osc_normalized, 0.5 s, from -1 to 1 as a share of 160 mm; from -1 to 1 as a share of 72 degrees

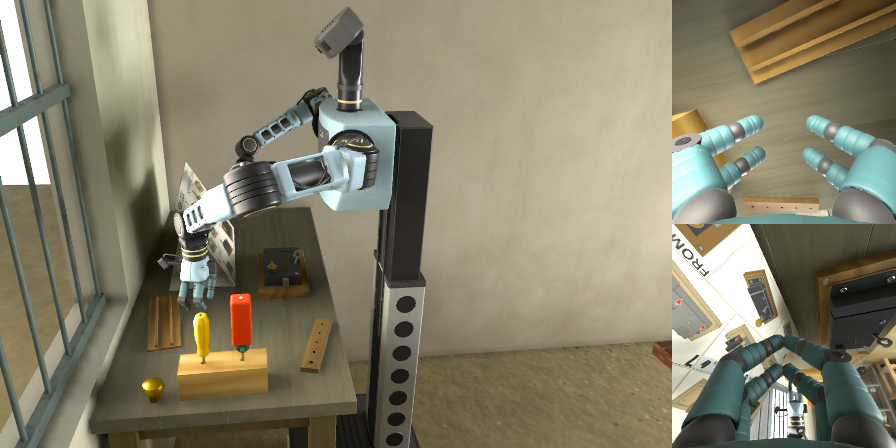R 362 -262 160, 16 55 -82, -96 28 0, 0, tips 18 -6 131, 19 7 130, -19 5 130, -19 -8 130. L 444 179 99, 0 0 -100, -23 -97 0, 39, tips 19 28 118, 19 -27 118, -19 -27 117, -19 27 118. Base. Camera 277 1361 830, -13 -91 -40, -99 13 2

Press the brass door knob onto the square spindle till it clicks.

[0.000, 0.000, 0.000, 0.000, 0.000, 0.000, 1.00, 0.000, 0.000, 0.000, 0.000, 0.000, 0.000, 0.000, 0.000, 0.000, 0.000, 0.000, 0.000, 0.000, 0.000, 0.000, 0.000, 0.000, 0.000, -1.00, 0.000, 0.163, 0.030, 0.000, -0.158, 0.032, 0.000, -0.162, 0.030, 0.000, 0.155, 0.032, 0.000, 0.000, 0.000]
